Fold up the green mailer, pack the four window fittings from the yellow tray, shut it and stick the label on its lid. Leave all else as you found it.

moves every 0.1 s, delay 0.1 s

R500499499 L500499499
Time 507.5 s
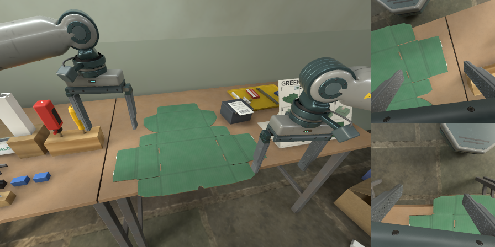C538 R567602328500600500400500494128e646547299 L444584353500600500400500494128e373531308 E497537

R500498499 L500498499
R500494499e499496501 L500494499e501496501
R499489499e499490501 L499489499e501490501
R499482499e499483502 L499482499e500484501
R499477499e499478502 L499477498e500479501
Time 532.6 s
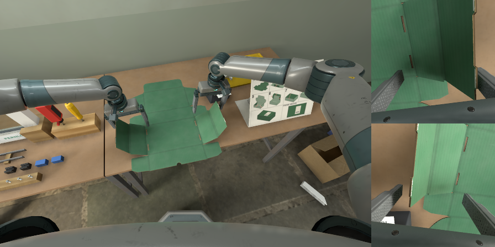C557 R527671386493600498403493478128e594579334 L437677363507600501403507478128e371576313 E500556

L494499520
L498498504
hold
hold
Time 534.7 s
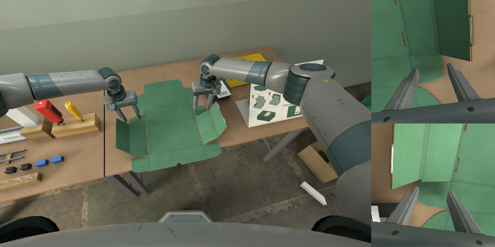C557 R522678392493600499403493478060e584583335 L433679374507600501403507478060e375577316 E500556

R502526505500500499500 L510515503
R492526498 L509504502
R488515497 L507501501
R491505498e487502502 L505497500
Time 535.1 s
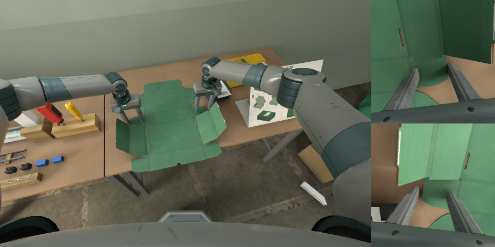C557 R523684395494600498403494478060e579587335 L435685375504600501403504478062e380581318 E500556

R494501498 L505492500
R496497498 L507484501
R496492498500500501500 L509476502e500486505
R495484497 L513471502e501483506
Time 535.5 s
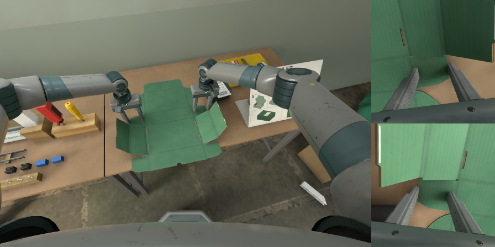C557 R521685395496600499402496478061e577587336 L435684375504600501402504478062e380580319 E500556

R492476496 L514470501e503485507
R488471495 L506481499e499494501
R486471495 L495497497e495501496
R495483498 L486514495
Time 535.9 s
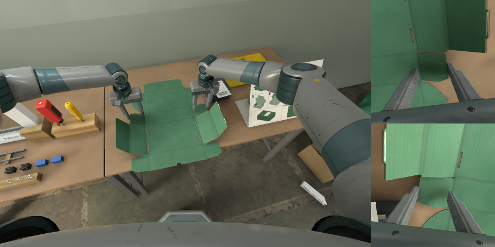C557 R520679394496600499402496479061e579583336 L438675376504600501402504478062e379574320 E500556

R507497501 L486524496
R516513502 L492525497
R516523502 L499522498
R510525501 L505512500
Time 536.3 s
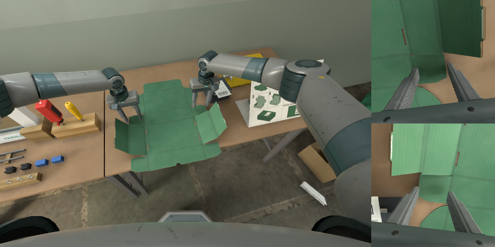C557 R521676394495600499403495478060e581582336 L434681375505600501403505478060e378578317 E500556

R504522499 L508504501
R497513497 L508493501
R493504497 L508484501
R493492498 L509476501
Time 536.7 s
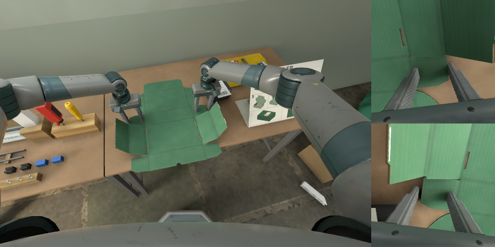C557 R523684394495600498403494478060e579587335 L435684375505600501403505478061e379580318 E500556

R493483497 L512473501
R490476497e498486505 L518474502500500499500
R487474495 L523477504501500498500
R482475495500500502500 L529483505501500495500e511495509
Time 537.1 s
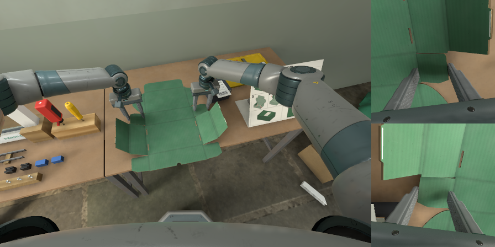C557 R521681394495600499402495479061e579585336 L438676376505600501403505478062e379576319 E500556

R477478493499500503500 L534489506502500492500
R471483492499499506500 L538495507502500489500
R468488491498499508500 L538499507503500487500
R465493491498500510500 L538502507503500485500
